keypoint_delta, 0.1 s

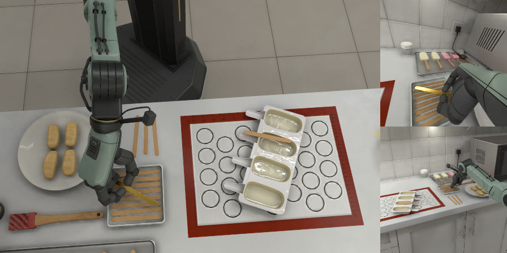R -146 839 191, 32 92 -25, -58 -2 -81, 0, tips 22 43 128, 25 67 130, 8 55 76, -14 52 67. Camera 865, 0 93 38, 100 0 0

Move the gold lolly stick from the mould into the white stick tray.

R501507498500502506495502498t501505498i501495497m500499501r500500500
